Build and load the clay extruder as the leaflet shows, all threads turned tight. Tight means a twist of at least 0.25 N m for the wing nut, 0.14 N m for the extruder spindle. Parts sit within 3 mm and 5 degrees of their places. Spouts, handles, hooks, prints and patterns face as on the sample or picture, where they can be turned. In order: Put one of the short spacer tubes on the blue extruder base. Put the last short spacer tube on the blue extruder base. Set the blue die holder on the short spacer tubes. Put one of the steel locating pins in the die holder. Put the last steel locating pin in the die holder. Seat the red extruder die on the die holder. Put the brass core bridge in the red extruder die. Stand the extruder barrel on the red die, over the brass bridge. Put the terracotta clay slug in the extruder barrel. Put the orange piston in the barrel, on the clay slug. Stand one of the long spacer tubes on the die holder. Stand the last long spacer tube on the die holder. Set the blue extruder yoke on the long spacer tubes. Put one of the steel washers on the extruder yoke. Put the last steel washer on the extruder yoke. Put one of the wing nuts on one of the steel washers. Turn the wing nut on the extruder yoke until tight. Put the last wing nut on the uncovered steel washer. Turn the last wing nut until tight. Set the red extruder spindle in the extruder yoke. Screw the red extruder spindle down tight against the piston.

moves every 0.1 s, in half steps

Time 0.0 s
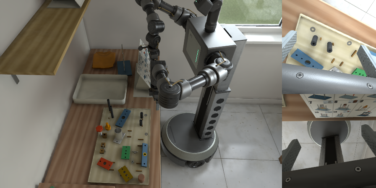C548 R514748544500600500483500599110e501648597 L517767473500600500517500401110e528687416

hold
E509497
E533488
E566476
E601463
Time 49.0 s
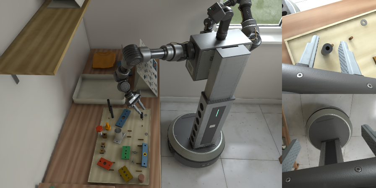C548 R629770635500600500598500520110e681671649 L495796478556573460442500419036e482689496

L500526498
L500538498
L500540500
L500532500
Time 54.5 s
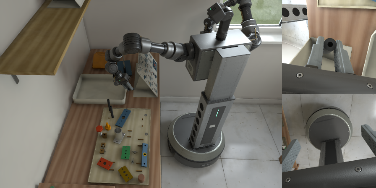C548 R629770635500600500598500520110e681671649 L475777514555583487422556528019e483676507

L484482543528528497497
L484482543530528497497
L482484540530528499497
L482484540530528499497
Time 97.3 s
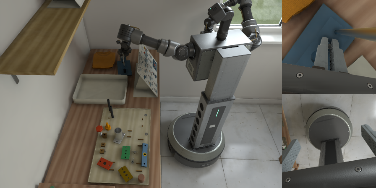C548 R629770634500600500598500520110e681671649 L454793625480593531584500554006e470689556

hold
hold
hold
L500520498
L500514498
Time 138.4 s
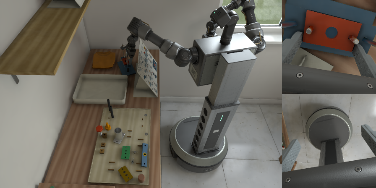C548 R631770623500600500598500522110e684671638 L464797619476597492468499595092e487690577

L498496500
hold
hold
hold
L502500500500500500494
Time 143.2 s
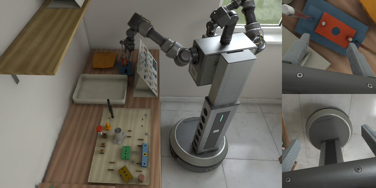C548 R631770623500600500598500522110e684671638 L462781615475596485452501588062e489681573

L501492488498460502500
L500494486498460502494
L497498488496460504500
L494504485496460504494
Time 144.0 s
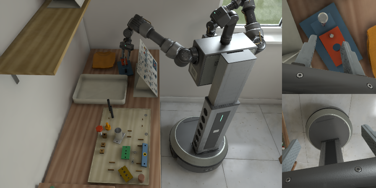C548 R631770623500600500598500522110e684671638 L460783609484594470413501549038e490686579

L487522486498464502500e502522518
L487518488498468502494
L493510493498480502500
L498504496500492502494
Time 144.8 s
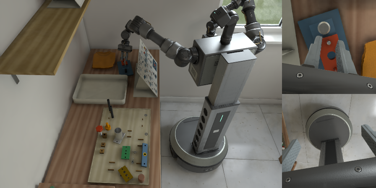C548 R631770623500600500598500522110e684671638 L458786607489594467405500532026e490690581

L500510500
L502520498498500500497
L502528498
L500528500
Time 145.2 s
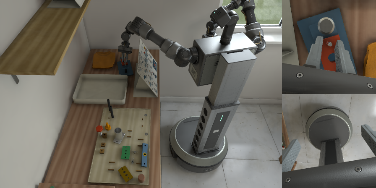C548 R631770623500600500598500522110e684671638 L458790607489593466405500532023e490693583

L500524500
L500516500
L500508500
hold
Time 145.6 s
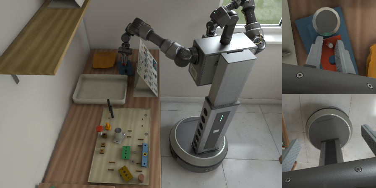C548 R631770623500600500598500522110e684671638 L458793607489593466405500532023e490695583

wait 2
L500500498500502500493
hold
L502500498500500500500
L502498500500500500494
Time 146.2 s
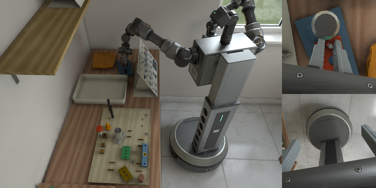C548 R631770623500600500598500522110e684671638 L458793607488593466406500533016e489695583

hold
L500500500500500500497
L500500500
L500500500500500500497
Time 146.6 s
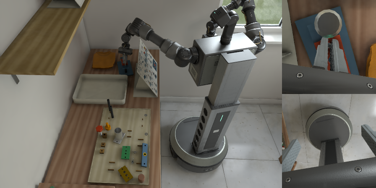C548 R631770623500600500598500522110e684671638 L458793607488593466406500533006e489695583

hold
hold
L500500500500500500504
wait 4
L500494500
L500488498
L500484498
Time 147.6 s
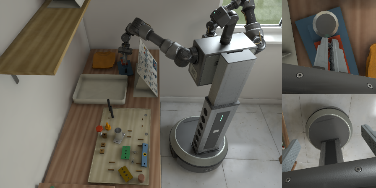C548 R631770623500600500598500522110e684671638 L458793607489593466406501533006e490694583

L502484498
L502488500
hold
hold
L500502500
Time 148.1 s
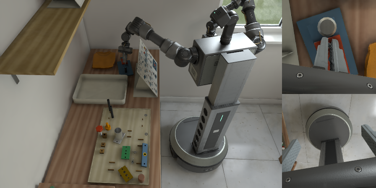C548 R631770623500600500598500522110e684671638 L458790607489593466406501533006e490693582

L500508500
L500512500
L500512500
hold
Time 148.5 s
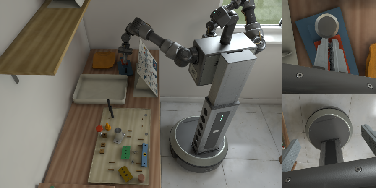C548 R631770623500600500598500522110e684671638 L458792607488593466406500533006e489694583

hold
hold
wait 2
L502504500
L502510500
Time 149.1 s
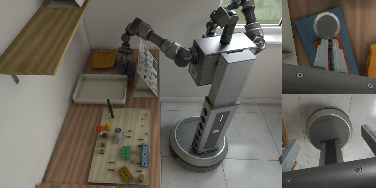C548 R631770623500600500598500522110e684671638 L458793607488593466406500533006e489695583

L502514500
L500520500
L500526498
L500530498
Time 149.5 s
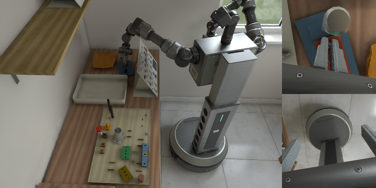C548 R632770622500600500598500522110e683671638 L458793607487593466406499533006e490695584

hold
L498526498
hold
hold
L498518498
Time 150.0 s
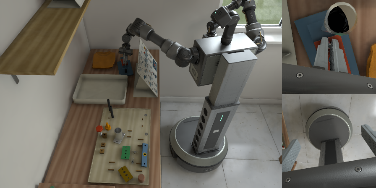C548 R632770622500600500598500522110e683671638 L458794607487593466406499533006e490696584

L498512498
L498506498
L500502498
L500500498
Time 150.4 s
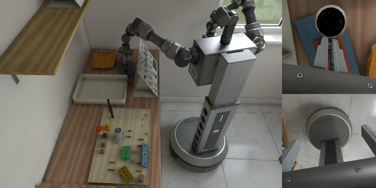C548 R631770623500600500598500522110e684671638 L458794607488593466406500533006e489695583

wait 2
L500498500
L500496500
L500494500
L500492500
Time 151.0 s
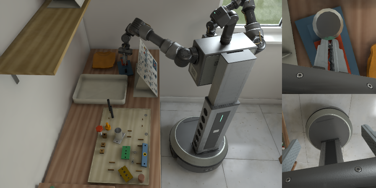C548 R631770623500600500598500522110e684671638 L458793607489593466406501533006e489695583

hold
hold
hold
L500504500
L500508500
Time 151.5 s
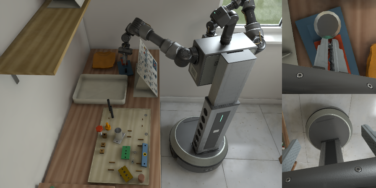C548 R631770623500600500598500522110e684671638 L458793607489593466406501533006e489695583

hold
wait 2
L500502498500500500514
hold
hold
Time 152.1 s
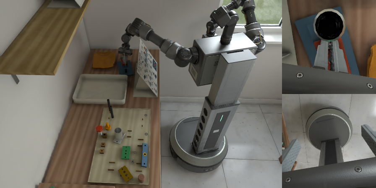C548 R631770623500600500598500522110e684671638 L458794607489593466406500533012e489695583

hold
hold
hold
hold
hold
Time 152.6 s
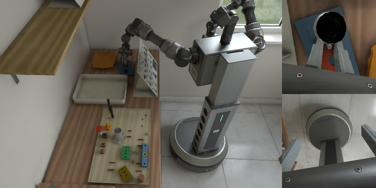C548 R631770623500600500598500522110e684671638 L458794607489593466406501533020e489695583

L500482500500500500540
L500462500500500500540
L502438500500500500540
L502424500500500500540
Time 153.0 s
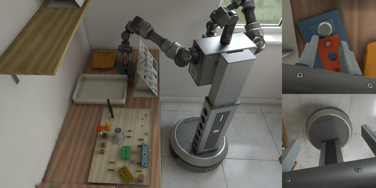C548 R631770623500600500598500522110e684671638 L458786607489593466406501533044e490691582

L500404500500500500540
L498390500500500500540e529430491
L498384496500500500535e535426490
L496382485e534428486
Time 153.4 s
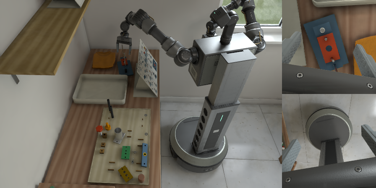C548 R631770623500600500598500522110e684671638 L458764606489593466406501533100e495678579

L486396460500502500500e524430468
L473412437500506500500e512432445
L466432412500508500500
L463450399500508500500
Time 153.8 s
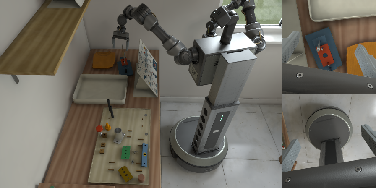C548 R631770623500600500598500522110e684671638 L452747593487594468407500537101e497664569

L466468391500508500500
L466478389500508500500e485470402
L471486388500508500500e493472403
L471490384500508500500e495478401
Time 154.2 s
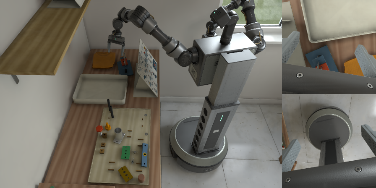C548 R631770623500600500598500522110e684671638 L446743571486594469409500542101e494658549

L475496382500508498500e492488396
L475502382500508498500e491496398
L477508381500508500500e496500397
L479510383500508500500
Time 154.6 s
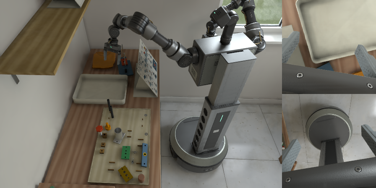C548 R631770623500600500598500522110e684671638 L441744547485594471412501547101e492657528

L485512384500508500500
L487512384500508500500
L489516382500508500500
L489518382500508500500
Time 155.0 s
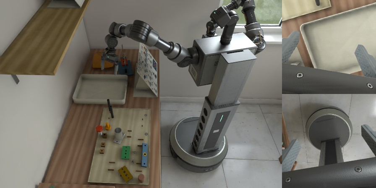C548 R631770623500600500598500522110e684671638 L438747524484595472415501552101e494658508

L494522380502508500500
L495522383502508500500
L499524383500508500500
L501524383500508500500
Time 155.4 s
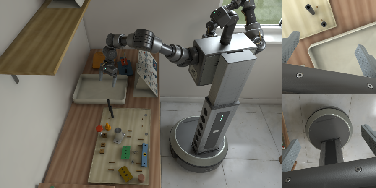C548 R631770623500600500598500522110e684671638 L438752500483595475418500557101e499661492

L505528384500508500500
L505528384500508500500
L509530384500508500500
L511530387500506500500
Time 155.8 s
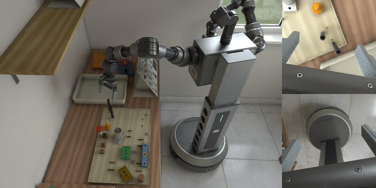C548 R631770623500600500598500522110e684671638 L439758477482595476421500562101e505665478

L513532389500506500500
L517534389500508500500
L519536389500508500500
L521536390500508500500
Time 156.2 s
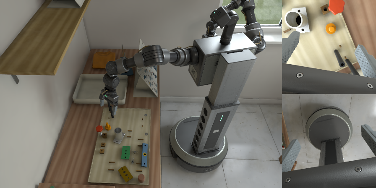C548 R631770623500600500598500522110e684671638 L442765454481596478425500566101e511670468

L524536392500508498500
L529538391500508498500
L530540393502508500500
L532542393502508500500
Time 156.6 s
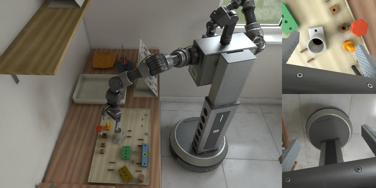C548 R631770623500600500598500522110e684671638 L448773432480596480429500570101e516676459

L534542395500508500500
L538542396500508500500
L542544396500508500500
L544546398500508498500
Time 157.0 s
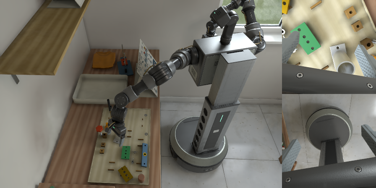C548 R631770623500600500598500522110e684671638 L455782412480596482433500574101e520686452

L545548403500508498500
L547548405500508500500
L553550405500508500500
L555552410500506500500
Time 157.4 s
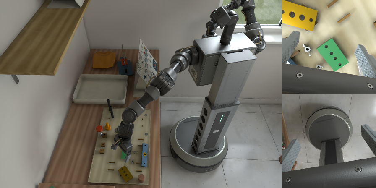C548 R631770623500600500598500522110e684671638 L465792393480597484437500578101e523697446

L558556414500506498500
L553554422498508498500e508588481
L541546444e504580486
L528538467500504500500e501562494
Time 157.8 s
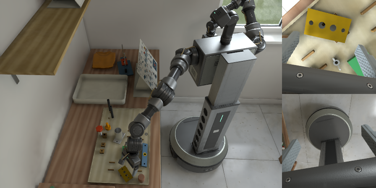C548 R631770623500600500598500522110e684671638 L475803379479597485441500581101e524714443

L514520487e500530500
hold
L500498500
hold
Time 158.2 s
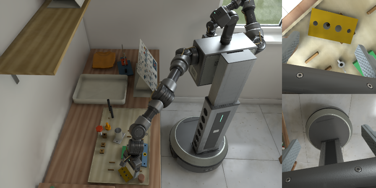C548 R631770623500600500598500522110e684671638 L476804378479597485441500581101e524718442

hold
L494508497
L488514497
L488524497e477540511
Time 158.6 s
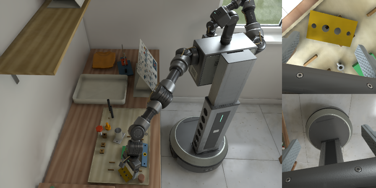C548 R631770623500600500598500522110e684671638 L474806377479597485441500581101e522721443

L494528497e479546512
L498526500e485542512
L500516500e489526507
L500506500e494512503
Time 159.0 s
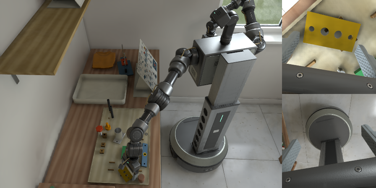C548 R631770623500600500598500522110e684671638 L474811377479597485441500581101e519728445

Le498504502
L500500500
hold
hold
L500500500500500500494
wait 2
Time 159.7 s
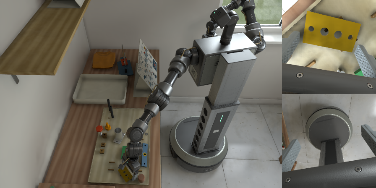C548 R631770623500600500598500522110e684671638 L474811377479597485441500581100e519729446

L502498500498500500494
hold
L502498500500500500494
L500500500
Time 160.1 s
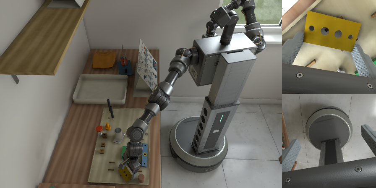C548 R631770623500600500598500522110e684671638 L474811377480597485441501581087e519728445

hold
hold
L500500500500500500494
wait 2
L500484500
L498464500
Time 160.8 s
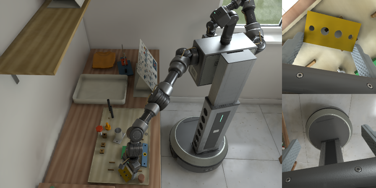C548 R631770623500600500598500522110e684671638 L474810377480597485441500581087e519728445

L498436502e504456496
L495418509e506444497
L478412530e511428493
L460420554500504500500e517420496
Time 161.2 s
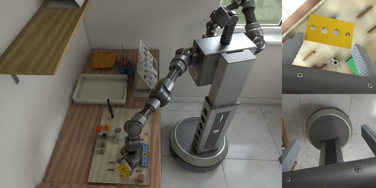C548 R631770623500600500598500522110e684671638 L472796379479597484441501581087e521717444

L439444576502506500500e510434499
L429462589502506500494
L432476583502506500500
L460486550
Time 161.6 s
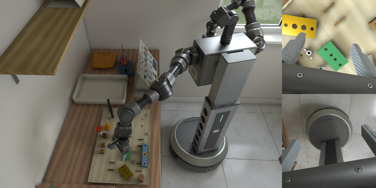C548 R631770623500600500598500522110e684671638 L459787395479597485445501583078e521705445

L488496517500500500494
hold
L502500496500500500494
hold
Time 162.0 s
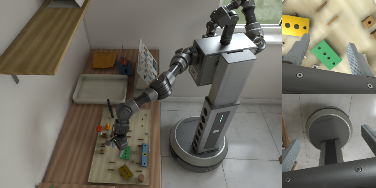C548 R631770623500600500598500522110e684671638 L458786397479597485445501583066e521705446

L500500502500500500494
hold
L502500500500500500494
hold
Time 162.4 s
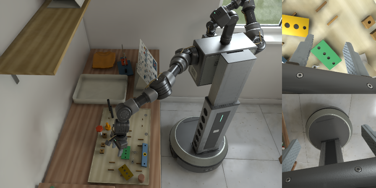C548 R631770623500600500598500522110e684671638 L458786397479597485445501583054e521705445

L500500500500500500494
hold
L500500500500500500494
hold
